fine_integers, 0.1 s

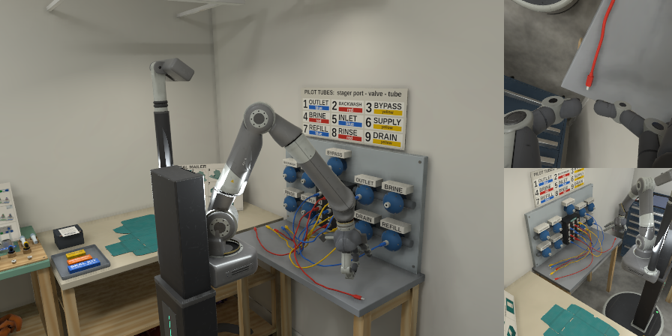R 418 -295 104, 13 -10 -99, 90 44 7, 15, tips 0 -20 158, 30 125 157, 0 18 160, -30 124 157. Base. Camera -611 -1155 810, 56 80 -23, 81 -58 -4
41848,-29494,10448,15852,25227,-274,1511,0,-2029,15774,3034,12480,15672,0,1811,16000,-3034,12437,15703,0,0,0

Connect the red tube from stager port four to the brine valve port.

40296,-29898,9438,17164,24408,-576,1492,0,-2104,15798,3034,12488,15664,0,1858,15975,-3034,12443,15696,2,0,1
